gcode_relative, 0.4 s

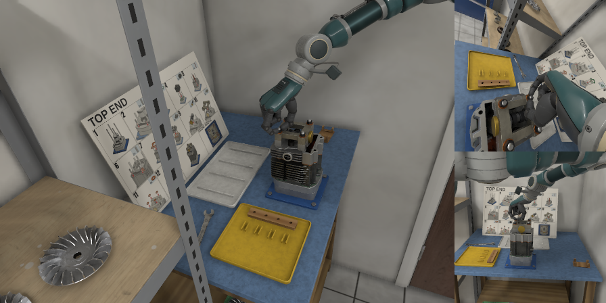R 537 -186 999, 2 3 -100, 63 77 4, 2, tips 15 34 107, 20 57 107, 6 44 64, -10 41 57, -22 41 52. Base. Camera 307 493 1443, 41 -72 -57, -90 -43 -10

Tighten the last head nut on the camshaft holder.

G91 G1 X-1.4 Y-1.6 Z-0.2 A-0.1 B0.1 C-20.8 S0.0
M100 (thumb) 1.0 -0.8 0.2
M100 (middle) 0.0 1.0 -0.6
M100 (ring) 0.1 1.0 -1.2
M100 (little) -0.3 1.0 -0.7
